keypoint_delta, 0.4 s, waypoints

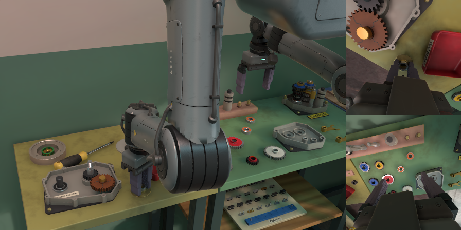R 293 526 1129, 0 100 0, 91 0 41, 94. L -48 663 775, 0 100 0, 63 0 78, 26. Base. Camera 682, 3 50 87, 100 -5 0

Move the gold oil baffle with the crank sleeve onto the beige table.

R500500500 L500503501508500511490500488 B500500500
